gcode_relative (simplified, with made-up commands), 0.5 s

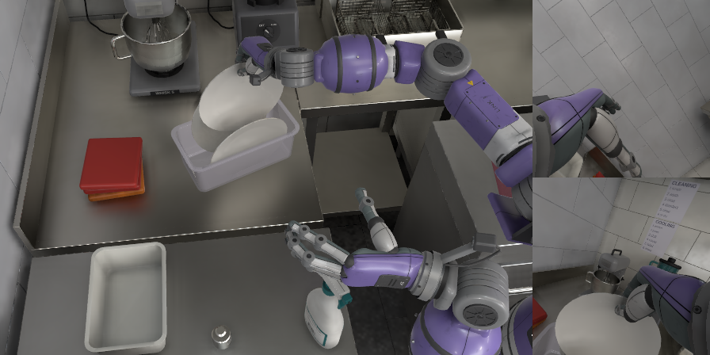R 520 -670 346, 35 -31 -89, 22 -89 39, 0, tips 15 45 123, 16 58 124, 7 45 63, -11 43 56. L 443 -98 590, 45 -89 5, -89 -45 -8, 96, tips 15 12 123, 21 -106 124, 4 -106 125, -13 -107 122. Camera 581 297 1211, -8 -60 -80, -99 12 1

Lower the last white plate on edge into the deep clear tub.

T1 G91 G1 X0.0 Y-1.9 Z-30.1
